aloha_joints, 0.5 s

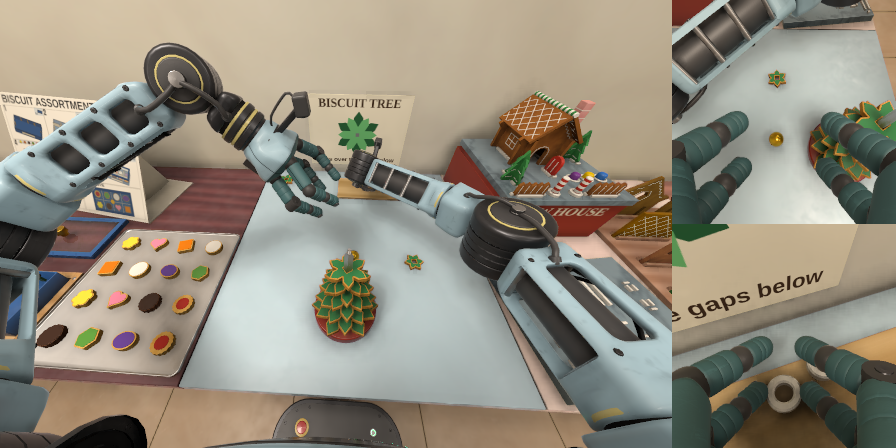R joints 83 3 -95 46 -144 64 -9, 748 -93 37, 75 -28 -60, -35 -94 0, 14, tips 19 -15 130, 19 15 130, -19 19 131, -19 -20 131. L joints 89 49 -64 110 -62 73 -117, 426 40 223, 0 -71 -71, -100 0 1, 48, tips 19 32 131, 19 -32 131, -19 -32 131, -19 32 131. Torso joints 581. Base. Head 3 47. Camera 134 5 461, 68 4 -73, 5 -100 0
[1.547, 0.858, -1.124, 1.919, -1.080, 1.274, -2.034, 0.43, 0.019, 0.032, 0.131, 0.019, -0.032, 0.131, -0.019, -0.032, 0.131, -0.019, 0.032, 0.131, 1.456, 0.044, -1.660, 0.803, -2.518, 1.120, -0.156, 0.12, 0.019, -0.015, 0.130, 0.019, 0.015, 0.130, -0.019, 0.019, 0.131, -0.019, -0.020, 0.131, 0.581, 0.000, 0.000, 0.000, 0.053, 0.820]

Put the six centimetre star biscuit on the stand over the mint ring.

[1.485, 0.957, -1.233, 1.862, -1.346, 1.040, -1.831, 0.43, 0.019, 0.032, 0.131, 0.019, -0.032, 0.131, -0.019, -0.032, 0.131, -0.019, 0.032, 0.131, 1.566, 0.362, -1.621, 1.378, -2.463, 1.181, -0.237, 0.17, 0.019, -0.018, 0.131, 0.019, 0.018, 0.131, -0.019, 0.015, 0.131, -0.019, -0.015, 0.131, 0.581, 0.000, 0.000, 0.000, 0.055, 0.820]
